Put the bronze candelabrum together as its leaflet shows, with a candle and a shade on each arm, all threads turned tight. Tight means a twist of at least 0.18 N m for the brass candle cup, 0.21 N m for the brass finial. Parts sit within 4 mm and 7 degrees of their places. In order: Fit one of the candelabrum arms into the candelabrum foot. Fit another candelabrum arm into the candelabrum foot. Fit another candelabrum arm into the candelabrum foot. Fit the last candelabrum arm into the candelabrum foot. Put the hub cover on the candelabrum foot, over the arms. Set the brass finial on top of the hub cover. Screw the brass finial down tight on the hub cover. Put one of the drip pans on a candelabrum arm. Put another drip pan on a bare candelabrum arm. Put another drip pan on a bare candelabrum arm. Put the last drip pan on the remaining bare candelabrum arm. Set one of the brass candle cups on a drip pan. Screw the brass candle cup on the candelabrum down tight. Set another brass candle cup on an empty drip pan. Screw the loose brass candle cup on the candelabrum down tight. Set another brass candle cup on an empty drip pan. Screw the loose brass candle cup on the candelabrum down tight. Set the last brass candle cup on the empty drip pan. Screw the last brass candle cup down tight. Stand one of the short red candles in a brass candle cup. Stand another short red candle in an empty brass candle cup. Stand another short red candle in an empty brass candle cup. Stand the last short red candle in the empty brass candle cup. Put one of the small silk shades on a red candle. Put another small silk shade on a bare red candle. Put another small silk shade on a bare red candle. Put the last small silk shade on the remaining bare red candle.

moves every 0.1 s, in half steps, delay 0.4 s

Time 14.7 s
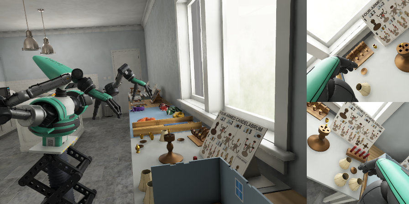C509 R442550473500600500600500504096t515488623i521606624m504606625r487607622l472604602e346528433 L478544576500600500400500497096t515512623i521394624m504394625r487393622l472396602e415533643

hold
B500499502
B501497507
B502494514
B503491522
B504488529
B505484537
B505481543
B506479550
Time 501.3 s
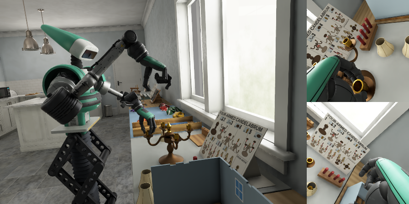C509 R503520449500600500598500522040t515509617i515585618m506543574r490540566l478539559e424524407 L486587519500600501424499565021t516471624i524436625m507434625r490460563l479460557e448548619

L504500499498610501500t499488497i499507498l500499498
L503500498498612501500m501505499l500499498
L503500498498614501500t498489497i499507498r500499498
L502500496498614501500t498490497i499506498m500504499l500499499
L502500496498612501500r499499499l500499499
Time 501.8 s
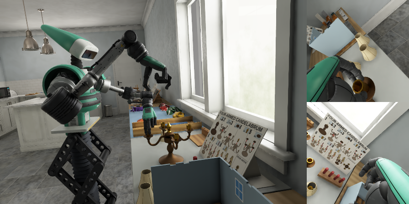C509 R503520449500600500598500522040t515509617i515585618m506543574r490540566l478539559e424524407 L486587519500600501511499599021t516472624i524436626m506435625r490460558l479460553e454541615

L502500496500602500500t497491498r499498499
L502500496500584500500t498494499i499504499m500503499r500499500e518470421
L501498497500554500500t500499500i500501500m500501500r501500500
L501498497500528500500t500501500i500499500m500499500r501501500
L501500497500512500500t500501500i500499500m500498500r500501500
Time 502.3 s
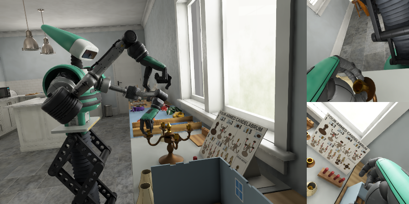C509 R503520449500600500598500522040t515509617i515585618m506543574r490540566l478539559e424524407 L486587519500600500589500545021t516472624i524436625m506435625r490458556l478459551e463538592

Lt500502500i500498500m500497500
Lt500503500i500498500m500497500
Lt499505500i499494500m500495500r500501502l500501502
Lr500501504l501502503
Lt499502500l501502505
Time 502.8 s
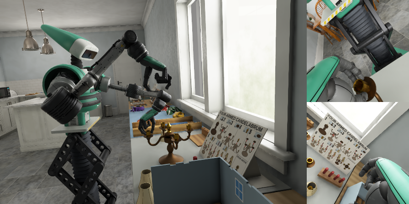C509 R503520449500600500598500522040t515509617i515585618m506543574r490540566l478539559e424524407 L486587518500600500599500512025t517474624i525434626m506433625r491459556l478458551e464534585

L499500503500498500500r500500506l500500504
L499500503500492500500l500500502
L501500504500476500500r500500504l500500502
L501500502500438500500
L499500503500406500500r499500502l500500502
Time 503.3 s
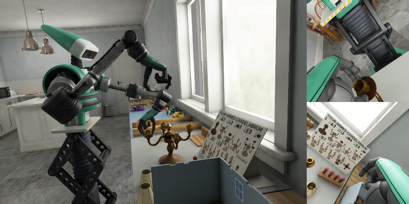C509 R503520449500600500598500522040t515509617i515585618m506543574r490540566l478539559e424524407 L486587518500600500599500512036t516478624i524427626m506428625r491460560l479461555e464535585

L499500503500390500500e472524602
L499498503498386501500r500500501
L498498501498386501500l501500501
L498500501498388501500
L497498499499390498500
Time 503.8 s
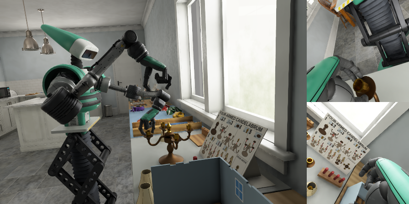C509 R503520449500600500598500522040t515509617i515585618m506543574r490540566l478539559e424524407 L486587519500600501582499558036t515479624i524427626m506428625r490460566l478460558e460539600

L494500499499394498500e465514552
L496498498498394501500e467530526
L497500499498392501500
L500498500500390500500
L499500498502390499500t500497500i500504500m500503500
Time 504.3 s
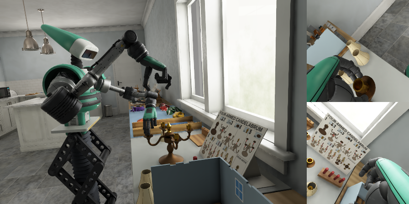C509 R503520449500600500598500522040t515509617i515585618m506543574r490540566l478539559e424524407 L486587519500600501495499600036t515479624i524427626m506428625r490460566l479460559e451542620

L499500498502398499500t500495500i500506500m500505500
L499500498502412499500i500506500m500505500
L500500500502442499500t499496500i500505500m500505500
L500500500502470499500t499496500
L499500503503494501500t500497499i500503499m500502499r500500499
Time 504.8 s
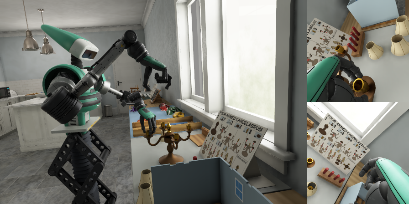C509 R503520449500600500598500522040t515509617i515585618m506543574r490540566l478539559e424524407 L486587519499600499415500553032t515477624i524430626m506430625r490460566l479460560e447553614

L498502501503514501500t501491497i499505498m500504498r500500497l500500498
L499502503503554501500e501476542
L499500503500590500500t501490497i499506498m500505498r500500497l501500497
L499500503498608501500r500500497
L501500502498612501500t500489497i499508498m500505498r500500497l501500498
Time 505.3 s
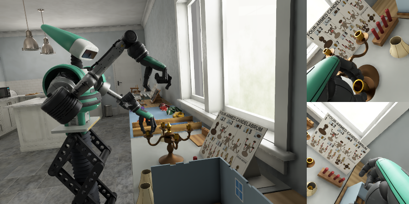C509 R503520449500600500598500522040t515509617i515585618m506543574r490540566l478539559e424524407 L486586519500600499402500522023t515473624i524434626m506434625r490460566l479460559e447556609

L501498502498612501500t500488497m500506498r500500497l500500498
L501498502497610499500t500487497i499509498m500507498r500500497l500500498
L503500501497608499500l500500498
L502500499498610501500r500499497l500499498
L502498499498614501500m500506498l500499498
